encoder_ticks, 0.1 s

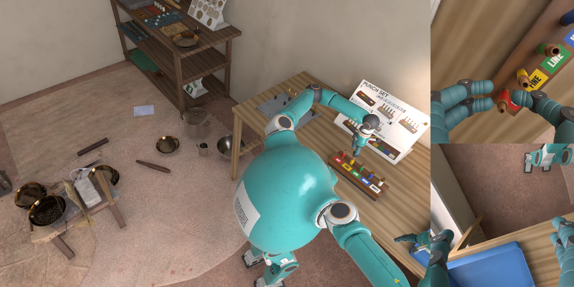R joints 121 121 -97 132 -71 93 124, 277 -403 239, 0 0 -100, 0 100 0, 126, tips 0 -75 146, 12 74 147, -12 74 147. L joints 88 55 -69 104 -96 91 -62, 480 157 126, 9 7 -99, -63 -77 -11, 20, tips 0 19 130, 12 -18 131, -12 -18 130. Torso joints 470. Base. Camera -531 -545 1306, 22 63 -75, 95 -32 0
3423,3420,947,3545,1245,3106,3464,126,0,-75,146,12,74,147,-12,74,147,3053,2675,1266,3230,950,3086,1341,20,0,19,130,12,-18,131,-12,-18,130,470,0,0,2048

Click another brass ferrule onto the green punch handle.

3423,3419,947,3545,1245,3107,3464,126,0,-75,146,12,74,147,-12,74,147,3015,2767,1277,3271,958,3068,1288,21,0,19,130,12,-19,131,-12,-18,130,470,0,0,2048
